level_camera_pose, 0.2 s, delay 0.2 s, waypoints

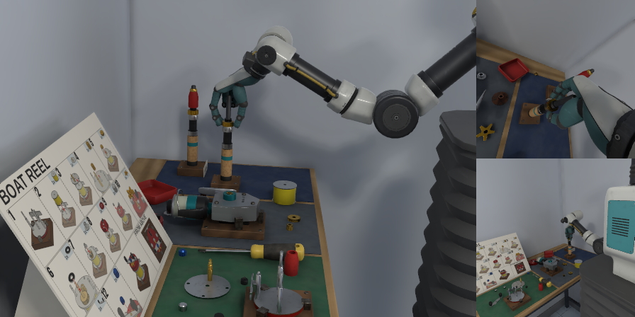R -8 358 1405, 0 100 0, -90 0 44, 29, tips 15 25 124, 24 69 126, 7 69 125, -10 40 66, -22 39 60. Base. Camera 1334, 1 31 95, 100 -4 0
R498590601500600500410500544029t500500500i500500500m500500500r500500500l500500500 B500500500

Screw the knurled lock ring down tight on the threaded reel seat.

R498589601500600500409500458008t500505500i500493500m500494500l500500499
